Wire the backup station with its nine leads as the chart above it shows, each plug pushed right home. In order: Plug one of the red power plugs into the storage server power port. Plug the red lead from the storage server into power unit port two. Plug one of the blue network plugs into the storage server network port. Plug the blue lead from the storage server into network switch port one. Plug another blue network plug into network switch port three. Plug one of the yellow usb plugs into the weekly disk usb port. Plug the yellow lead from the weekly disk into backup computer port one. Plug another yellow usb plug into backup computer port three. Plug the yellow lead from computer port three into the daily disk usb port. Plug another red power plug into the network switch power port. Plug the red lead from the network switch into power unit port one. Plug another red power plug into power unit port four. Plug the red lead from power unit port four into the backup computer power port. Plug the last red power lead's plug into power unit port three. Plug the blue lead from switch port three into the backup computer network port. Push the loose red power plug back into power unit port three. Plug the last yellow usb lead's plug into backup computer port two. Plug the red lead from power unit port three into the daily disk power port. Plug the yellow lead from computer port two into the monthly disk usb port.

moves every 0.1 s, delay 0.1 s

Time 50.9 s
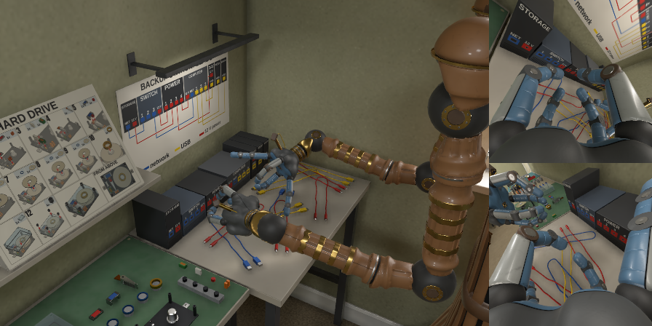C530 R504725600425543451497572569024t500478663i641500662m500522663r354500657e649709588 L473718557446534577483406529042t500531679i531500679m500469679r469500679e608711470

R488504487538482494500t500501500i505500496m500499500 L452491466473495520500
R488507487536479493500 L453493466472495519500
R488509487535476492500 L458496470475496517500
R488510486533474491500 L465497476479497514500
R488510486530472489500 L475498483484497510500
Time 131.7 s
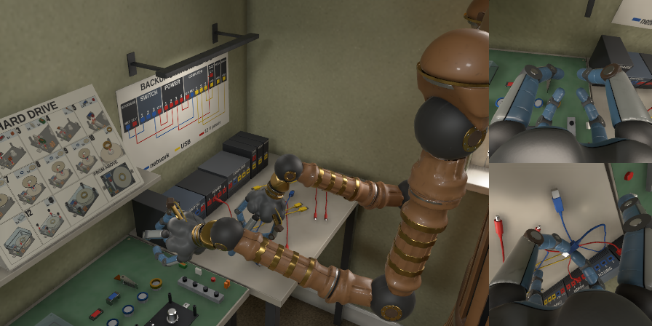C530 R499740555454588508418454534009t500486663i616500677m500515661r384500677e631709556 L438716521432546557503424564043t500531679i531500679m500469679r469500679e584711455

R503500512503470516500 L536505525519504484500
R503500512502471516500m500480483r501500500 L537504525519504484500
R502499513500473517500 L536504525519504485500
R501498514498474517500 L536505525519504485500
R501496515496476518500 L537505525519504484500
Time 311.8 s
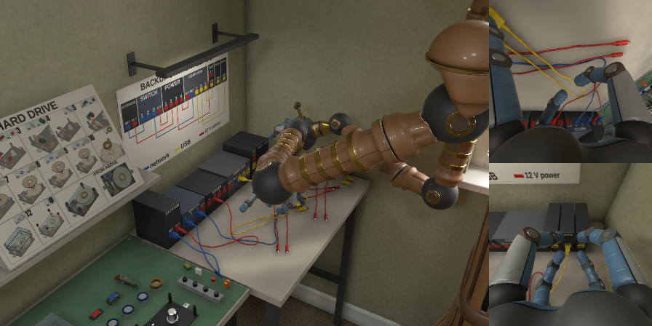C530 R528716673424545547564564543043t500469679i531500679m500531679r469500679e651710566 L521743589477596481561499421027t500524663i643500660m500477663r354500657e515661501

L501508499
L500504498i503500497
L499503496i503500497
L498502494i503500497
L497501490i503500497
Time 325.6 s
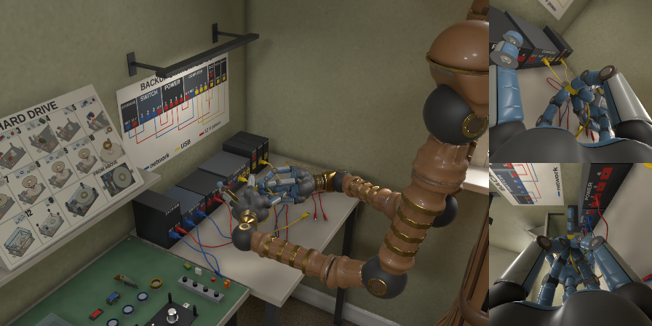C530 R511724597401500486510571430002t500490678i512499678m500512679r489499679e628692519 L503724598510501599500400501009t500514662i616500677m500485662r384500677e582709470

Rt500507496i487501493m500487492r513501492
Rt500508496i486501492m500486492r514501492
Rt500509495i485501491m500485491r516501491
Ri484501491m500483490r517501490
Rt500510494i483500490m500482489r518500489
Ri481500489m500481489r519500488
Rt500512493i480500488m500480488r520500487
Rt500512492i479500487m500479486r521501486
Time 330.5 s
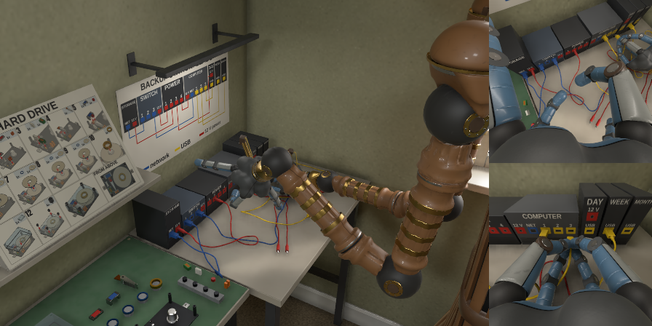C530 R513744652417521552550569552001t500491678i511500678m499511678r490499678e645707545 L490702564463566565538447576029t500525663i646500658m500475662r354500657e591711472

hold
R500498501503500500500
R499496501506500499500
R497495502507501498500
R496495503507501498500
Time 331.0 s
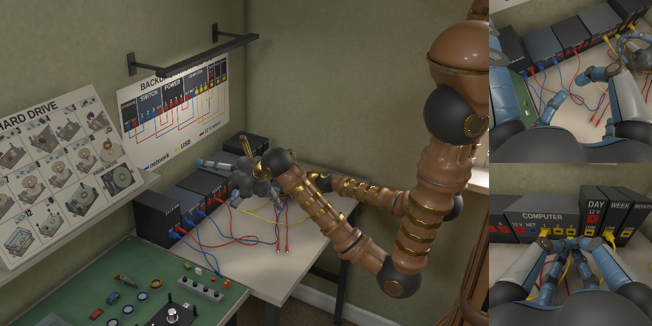C530 R512743652418520554552564556001t500491678i511500678m499511678r490499678e645707546 L490702564463566565538447576029t500525663i646500658m500475662r354500657e591711472

R497497502505500499500
R499498501
R500499500
hold
hold
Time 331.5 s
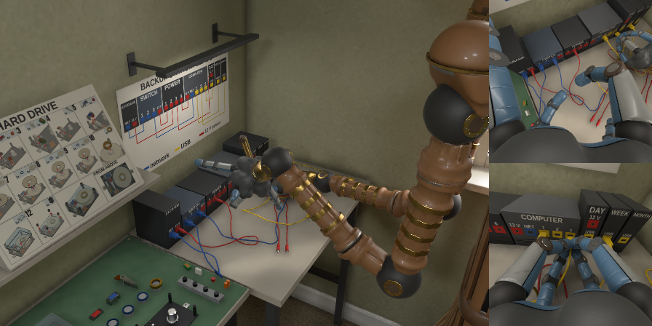C530 R510743653418519554553561559001t500491678i511500678m499511678r490499678e645707548 L490702564463566565538447576029t500525663i646500658m500475662r354500657e591711472

R500499500
R499498501501500500500
R497498502
R497499502
R497500502
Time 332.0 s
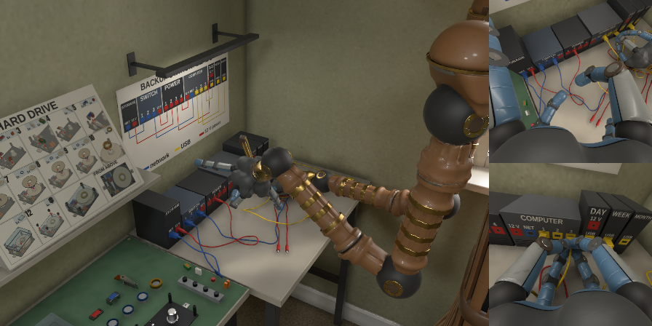C530 R509743654418519555553561559001t500491678i511500678m499511678r490499678e644707549 L490702564463566565538447576029t500525663i646500658m500475662r354500657e591711472

R496500503
R495500504
R494501504
R493501505
R493500505
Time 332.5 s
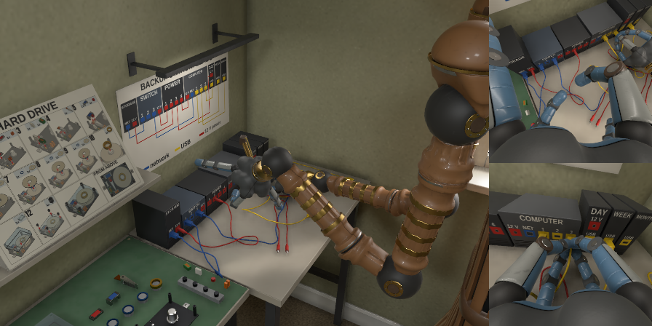C530 R508743655418518555553561559001t500491677i511500678m499511678r490499678e644708551 L490702564463566565538447576029t500525663i646500658m500475662r354500657e591711472

R494499504
R500500500
hold
hold
hold
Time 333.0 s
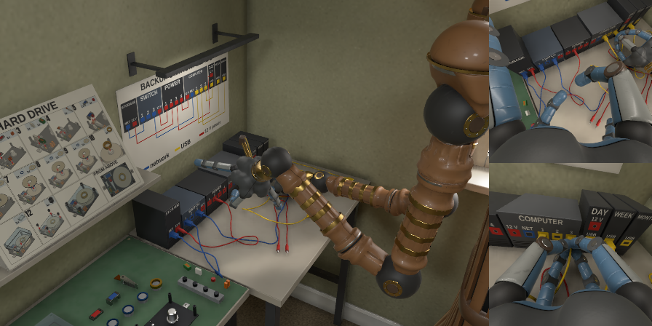C530 R508743654418518555553561559001t500491677i511500678m499511678r490499678e644708551 L490702564463566565538447576029t500525663i646500658m500475662r354500657e591711472

hold
hold
hold
hold
hold
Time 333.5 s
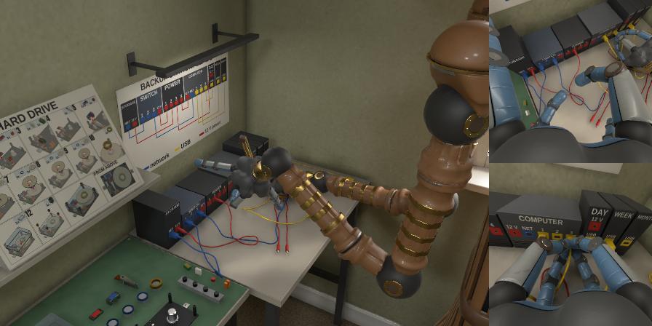C530 R508743654418518555553561559001t500491677i511500678m499511678r490499678e644708551 L490702564463566565538447576029t500525663i646500658m500475662r354500657e591711472

R501499500
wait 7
Rr525501483
Rt500509493i483500488m501483488r517501488
Rt500497498i499500496m501498496r501501496
Rt500489501i510500500m501509500r489501500
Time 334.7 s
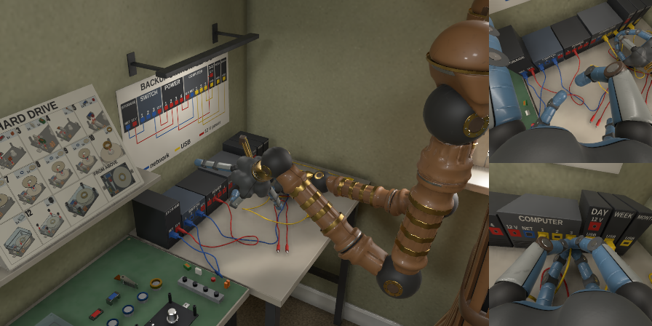C530 R508743655418518555553561559001t500490677i511499678m499511678r490499678e644708551 L490702564463566565538447576029t500525663i646500658m500475662r354500657e591711472

R502499499t500487502i512501501m501512501r487502501
Rt500488503i512501503m500512502r487502502
Rt500496502i506500502m500506502r490501502
Rt500500501i501500501
Rt500502500m500499500
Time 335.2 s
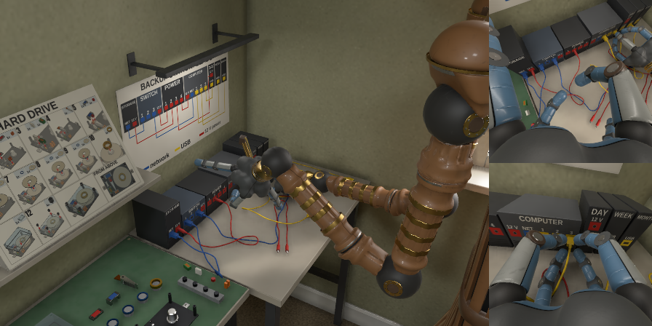C530 R508743654418518555553561559027t500477679i523500679m500523679r476500679e644708551 L490702564463566565538447576029t500525663i646500658m500475662r354500657e591711472

hold
Rr500500501
R503498499r501500500
R505496497r502500500 L502499500t500498500m500501500
R508492494r503500500 L507499503497504502500t500498499i499500500m500502499r501500501
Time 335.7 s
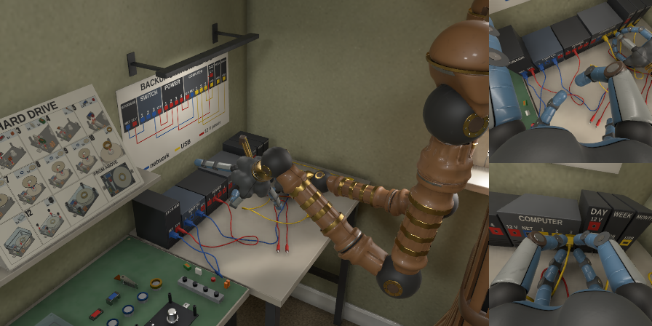C530 R509742654418518555553561559024t500478679i522500679m500522679r475500680e644707549 L490702564463566565538447576029t500525663i646500658m500475662r354500657e591711472

R512488492t500497500i503500500m500503500r500500499 L515499508493509505500t500499500i500500499m500501500r500499500
R516482491t500491500i508500500m500508500r494500499 L525498514487515508500t500499499i500500499m500502499r501500501
R519476493499500500500t500491500i509500500m500509500r493500499 L535499520482521510500t500500501i505500496m500500501r499500500
R520471500497500498500 L543503525480527512500i505500496
R520467510495500496500 L547508528478532512500
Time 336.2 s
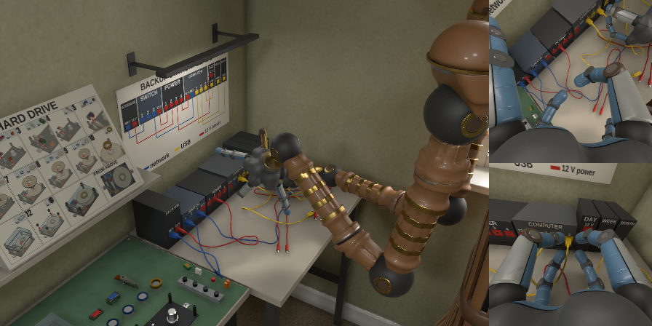C530 R517732650418521554554561558040t500470679i530500679m500530679r470500678e641703533 L506703573472577557570475568026t500523663i643500660m500477663r354500657e584710473

R519466525492500495500e471491495 L548517529478533511500i503500497
R517468536490500493500e484503523 L546526528480533510500
R516473540490501493500e497512542 L544534527482533507500e477494506
R515479537490501494500e510517553 L543538526484533505500e477493506
R512487528492500495500e517517552 L542541524486533504500e477493508
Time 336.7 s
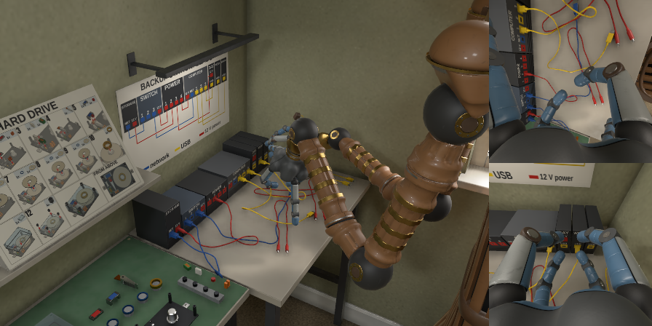C530 R526717668422540549562563546042t500469679i531500679m500531679r469500679e635704546 L531719588487592538599508513027t500523663i646500657m500476663r354500657e572707477

R508493518495500496500e519512542 L542542524487533503500
R504496508e513507524 L538539521489530501500
Re505503509 L532532517491526500500
L523523512494519499500
L515514508497512499500
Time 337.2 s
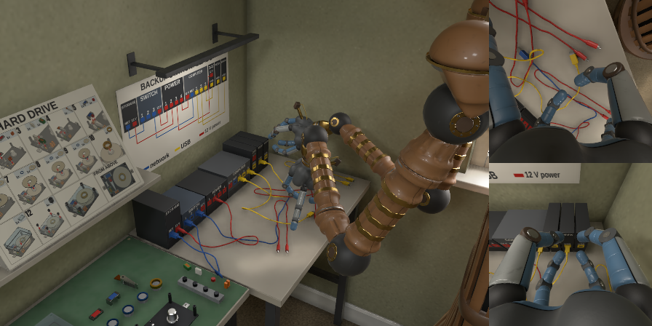C530 R528716673424545547564563543042t500469679i531500679m500531679r469500679e640708557 L550740598499598521591510460027t500523663i646500657m500476663r354500657e560702484

L508506504499506499500
hold
hold
hold
hold
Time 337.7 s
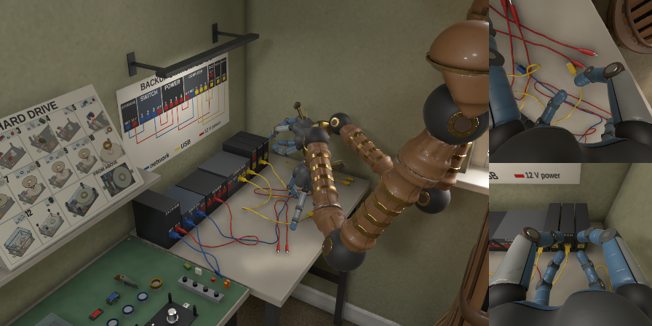C530 R528715673424545547564563544042t500469679i531500679m500531679r469500679e640708557 L552741599501598520589508455027t500523663i646500657m500476663r354500657e559701485

hold
hold
R501499498 L500499499
hold
R501498498
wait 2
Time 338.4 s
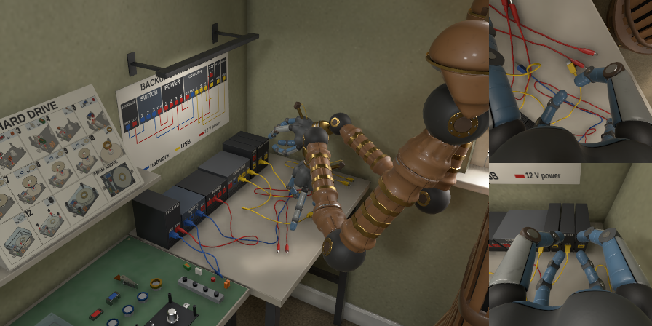C530 R528715673424545547564563544042t500469679i531500679m500531679r469500679e640708557 L552741599501598520589508455027t500523663i646500657m500476663r354500657e559701485

Re503501504 L495500494498503502500
R501500499e507502507 L487499489495507505500
R502500499500501500500e509502508 L477496483490513507500
Re508502508 L468493477485517509500
L461489472482518510500
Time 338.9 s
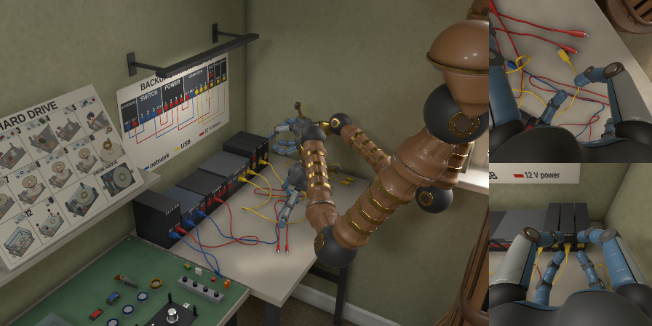C530 R529715673424545548564563543042t500469679i531500679m500531679r469500679e644709559 L542740592493600506578510438027t500523663i646500657m500476663r354500657e549696486

L460488470481518511500
L467492475483513509500
L477499483487508506500e478483507
L489508491492504504500
L497515497496501502500
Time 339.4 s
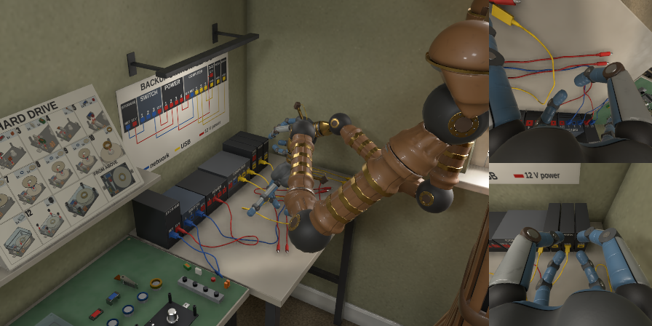C530 R528715673424545548564563543042t500469679i531500679m500531679r469500679e644709559 L526739580478596484561501421027t500523663i646500657m500476663r354500657e536687489

L502517500
L503516501
L503512501
L501507499
L499503498
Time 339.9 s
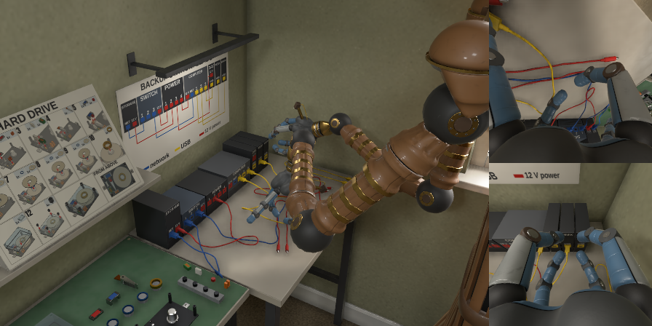C530 R528715673424545548564563543042t500469679i531500679m500531679r469500679e644709559 L526746580477596482561500421027t500523663i647500657m500476663r354500657e538689489

L497501498
L494501497
L490500496i498500502
L488499496i497500503
L487500495
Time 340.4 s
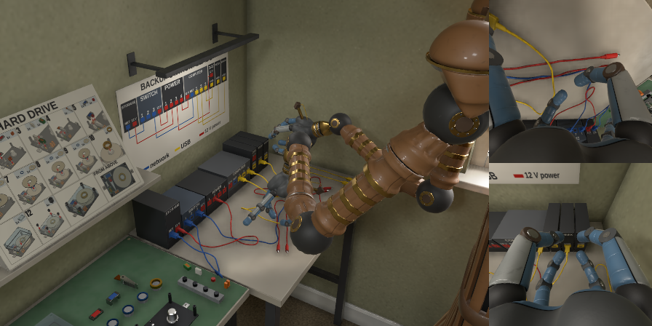C530 R528715673424545548564563543042t500469679i531500679m500531679r469500679e644709559 L522747579478596483561500421027t500523663i648500656m500476663r354500657e537689487

L487500495i496500503
L487500496e492494499
L489500497i496500503
L492499498i497500503
L496496499i496500504
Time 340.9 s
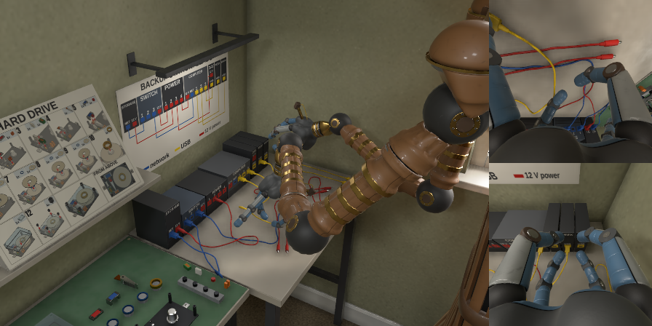C530 R528715673424545548564563543042t500469679i531500679m500531679r469500679e644709559 L516747577478596483561500421027t500523663i646500657m500476663r354500657e535687486

L498492499
L500485499i498499502
L500479499i502500498
L501475499i503500497
L501475500
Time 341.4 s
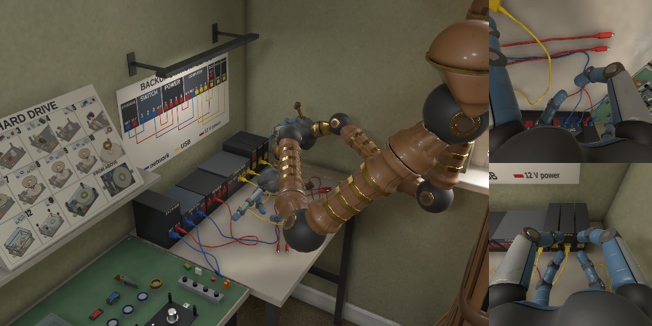C530 R528715673424545548564563543042t500469679i531500679m500531679r469500679e644709559 L515738577477596483561500421027t500523663i644500659m500476663r354500657e533685486

L501481500e490491504
L502488500e489490503
L507496504502500499500e496497501
L515502510507500496500e506505499
L526508519512500492500e515513496
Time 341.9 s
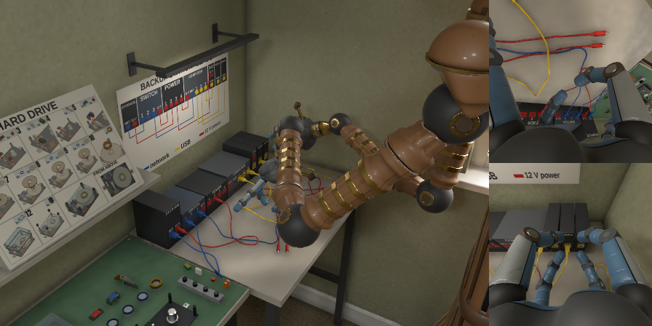C530 R528716673424545548565563543042t500469679i531500679m500531679r469500679e644709559 L518733580480597487561502421027t500523663i646500658m500476663r354500657e531684487

L535513526516499490500e522519494
L540516528518499489500e527522491
L539515528518500489500
L529511521514500492500
L519507513510499495500
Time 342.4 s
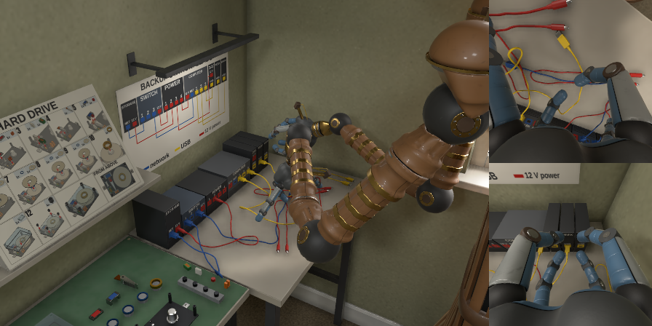C530 R528715673424545548564563543042t500469679i531500679m500531679r469500679e644709559 L538740595498599515564513424027t500523663i646500658m500476663r354500657e544694483

L509503506
L503500501502500499500
hold
hold
L503502499499501501500t500499499m500501499
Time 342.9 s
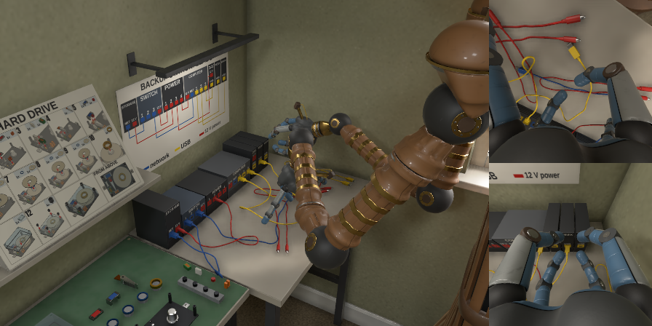C530 R528715673424545548564563543042t500469679i531500679m500531679r469500679e644709559 L540741597501598520564515425027t500523663i646500658m500476663r354500657e547696482

L507505500497502501500m500501500
L512510501494504502500
L516514501491505503500
L519517501489506504500
L520518501489506504500
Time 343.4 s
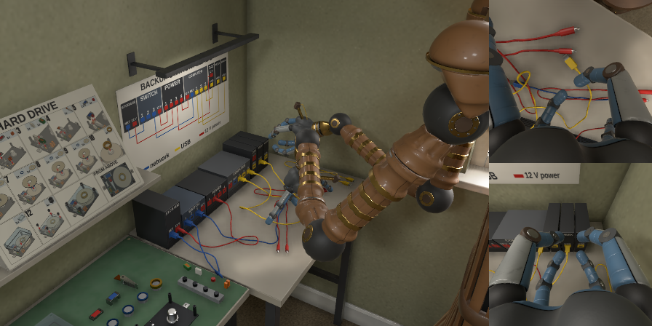C530 R528715673424545548565563543042t500469679i531500679m500531679r469500679e644709559 L547748597497600507558507419025t500522663i646500658m500477663r354500657e545693490

L517518500491505503500e497493520
L512517499494503502500e498495514
L507515499497502501500
L503512499499501500500
L501508499i499500501
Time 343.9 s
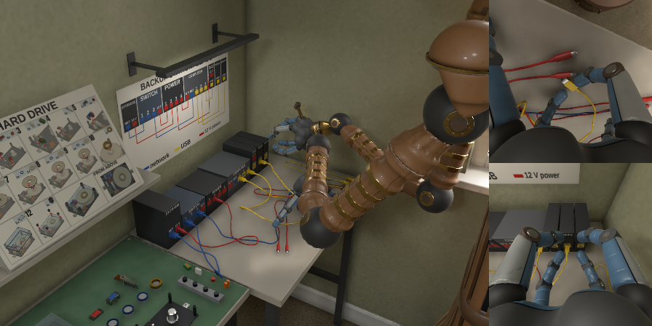C530 R528715673424545548564563543042t500469679i531500679m500531679r469500679e644709559 L552757597494600497553500415025t500522663i647500657m500477663r354500657e545691496

L501506499t500498500i499500501m500503500
L502505499t500496500m500505500
Lt500496501
Lt500497501m500504501
Lt500497501m500503501
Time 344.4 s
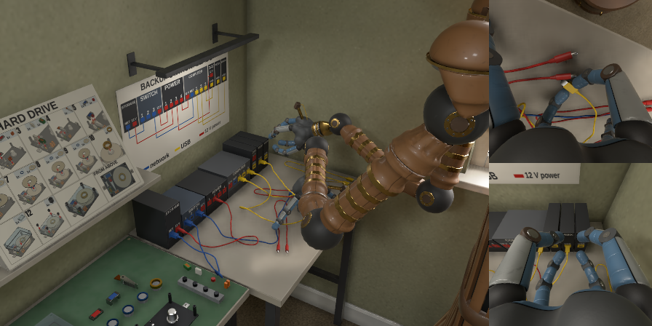C530 R528715673424545548564563543042t500469679i531500679m500531679r469500679e644709559 L552758597496600498553500415014t500517662i647500656m500483662r354500657e546692495

Lt500499501m500503501
Lt500497498i496500504m500506496r502500502
Lt500492494i494500505m501513490r506500505
Lt500489491i493500506m501517486r508500506
L501504499t500490493m500515488r508500506
Li493500506m500516489r508500506
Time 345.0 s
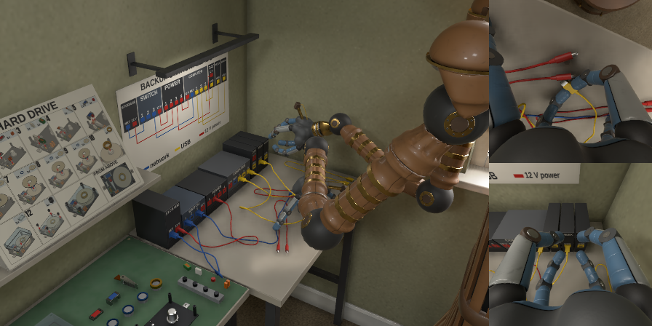C530 R528715673424545548564563543042t500469679i531500679m500531679r469500679e644709559 L552758597497600498553500415010t500515661i646500657m500485660r360500663e546692495

Lr508500506
hold
Lt500490493r508500506
Lm500515489
Lr508500506
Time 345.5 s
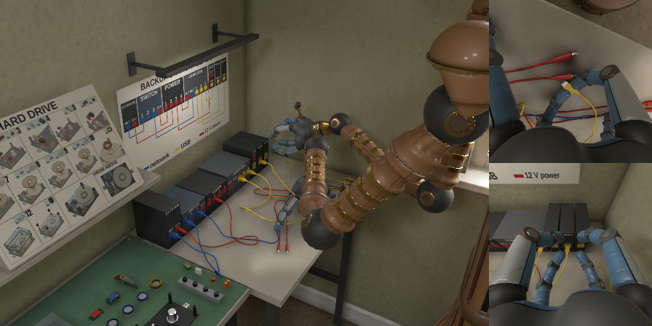C530 R528715673424545548564563543042t500469679i531500679m500531679r469500679e644709559 L552758598496600498553500415010t500516661i646500657m500486661r363500665e546692496

Lt500490494m500514490
L501501498t500491494
L500497498
L499490498m500514490r508500505
L498482497t500491494i492500506r508500505
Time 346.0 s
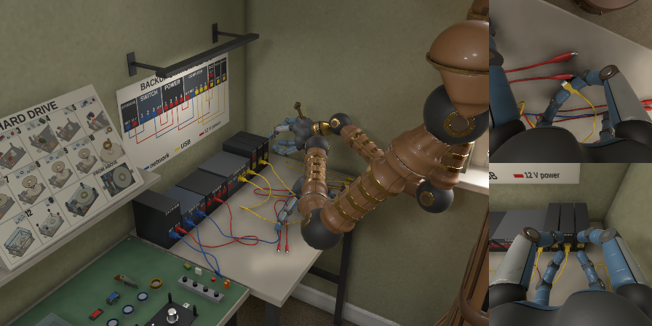C530 R528716673424545548564563543042t500469679i531500679m500531679r469500679e644709559 L552757597495600497553500415010t500515661i644500659m500486661r368500669e545692496

R501499498 L496477497498498500500t500492494i492500506m500513491r506500504
L494476498496494497500t500490493i492500506m500515489r506500503
L491480499492488493500t500487490i492500505m500520484
L487485500488482489500i492500505r502500501e489482527
L484490501485476483500i492500505r504500502e481473530
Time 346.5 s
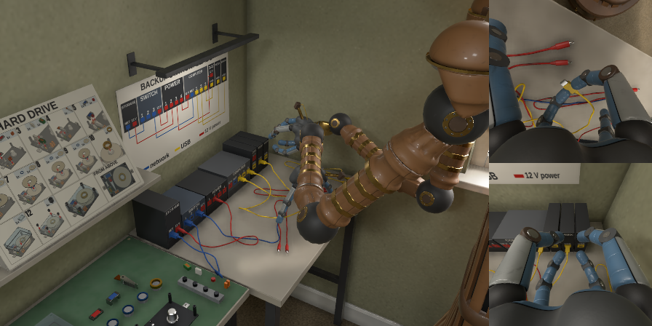C530 R528715673424545548564563543042t500469679i531500679m500531679r469500679e644709559 L549745596504599488563488424010t500515661i631500668m500485661r378500674e541686503

L481493501483471479500t500487490i492500505r504500502e472465528
L479495500485469476500i492500505r503500501e469463522
R501499497499500500500 L478494499488468474500i491500504r502500501e475470513
R501499492496499502500e507502506 L477492498491468473500i492500504r503500501e487484506
R501500486492499504500e512503508 L478491497495467472500e495496499
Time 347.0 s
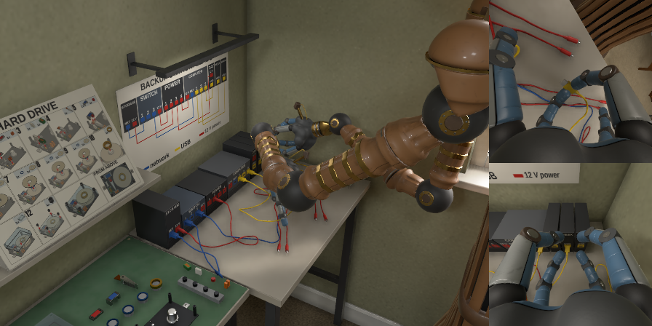C530 R528716673424545547564564542042t500469679i531500679m500531679r469500679e645709559 L539741597555581478577441476009t500515661i619500675m500485661r381500676e529671513

R501502477486498507500e511502503 L481490496499467471500e498504490
R500503467480497509500e504500493 L481488495502468471500e501511482
R500504459474496511500e494498483 L481488495506468472500e505519474
R500505455471495513500e489495477 L482488495509468473500
R499506453469494514500e488494476 L484489495511468475500
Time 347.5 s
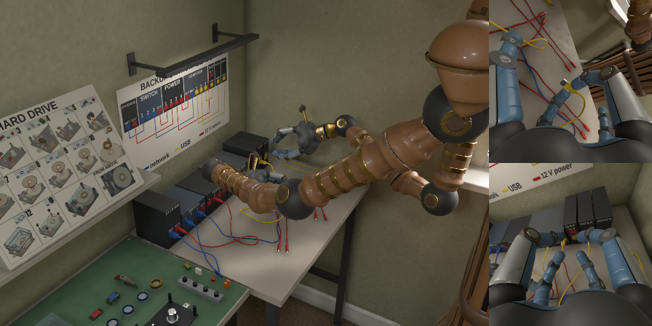C530 R528718656415545526550585517042t500469679i531500679m500531679r469500679e644707550 L529733597589537526536407510009t500515661i616500677m500485661r384500677e532680499

R499506453469494514500 L485491496513467479500
R499506458472495513500 L486493496511467485500
R499506461474496511500 L487495497508468490500
R500505463475496511500 L487496499506469494500
R499506463476495511500 L484497499504469497500
